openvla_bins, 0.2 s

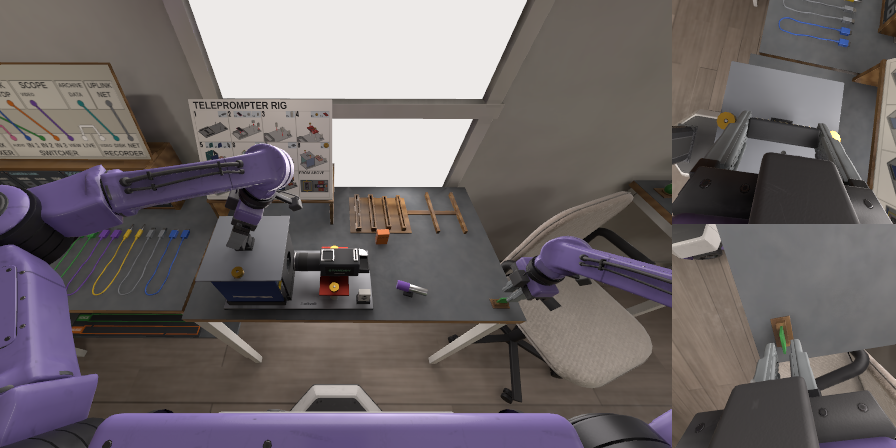R 491 196 687, 0 62 78, 1 -78 62, 18. L -230 11 581, -52 54 66, -1 -78 63, 77. Base. Head 0 52. Camera 1529, 0 -62 -78

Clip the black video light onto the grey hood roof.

128 128 128 128 128 128 48 128 129 129 128 128 128 182 128 128 128 128 128
